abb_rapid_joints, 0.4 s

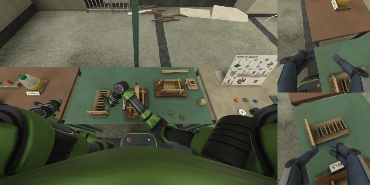R joints -46 13 100 47 -101 63, 376 238 180, 21 51 -84, 96 -27 8, 26, tips 0 -22 146, 12 21 147, -12 21 147. L joints 65 -9 137 36 -90 98, 301 559 242, 16 51 -85, 95 -31 0, 50, tips 0 34 145, 12 -33 146, -12 -33 147. Torso joints 708. Base. Head 0 62. Camera 97 2 875, 47 0 -88, 0 -100 0
T_ROB_R: MoveAbsJ [-45.9,13.3,99.7,47.1,-100.9,62.6], vmax, fine, tool0;
T_ROB_R: g_MoveTo 25.7;
T_ROB_R: Set_thumb [0.0,-21.8,145.6];
T_ROB_R: Set_index [11.5,21.2,146.8];
T_ROB_R: Set_middle [-11.5,20.9,146.7];
T_ROB_L: MoveAbsJ [64.9,-9.3,136.7,35.9,-90.5,97.9], vmax, fine, tool0;
T_ROB_L: g_MoveTo 49.8;
T_ROB_L: Set_thumb [0.0,34.1,145.3];
T_ROB_L: Set_index [11.5,-32.7,146.4];
T_ROB_L: Set_middle [-11.5,-32.9,146.6];
Set_torso [708.0];
Set_base [0.0,0.0,0.0];
Set_head [0.1,61.9];

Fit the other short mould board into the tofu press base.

T_ROB_R: MoveAbsJ [-54.5,24.7,74.9,46.9,-94.8,50.3], vmax, fine, tool0;
T_ROB_R: g_MoveTo 25.4;
T_ROB_R: Set_thumb [0.0,-21.8,145.5];
T_ROB_R: Set_index [11.5,21.3,146.8];
T_ROB_R: Set_middle [-11.5,21.0,146.7];
T_ROB_L: MoveAbsJ [64.9,-9.4,136.9,36.0,-90.5,97.9], vmax, fine, tool0;
T_ROB_L: g_MoveTo 50.0;
T_ROB_L: Set_thumb [0.0,33.4,145.3];
T_ROB_L: Set_index [11.5,-32.4,146.3];
T_ROB_L: Set_middle [-11.5,-32.2,146.5];
Set_base [-0.2,-0.1,0.0];
